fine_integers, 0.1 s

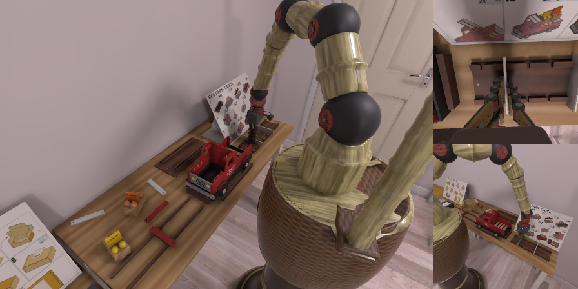R 318 -520 36, 0 0 -100, -26 -97 0, 4. Base. Camera 178 557 799, 25 -76 -60, -95 -32 1
31805,-51960,3608,-31118,4148,5,401,0,0,0

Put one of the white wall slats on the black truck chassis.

31844,-51993,4108,-31117,4143,2,0,-10,-19,-1
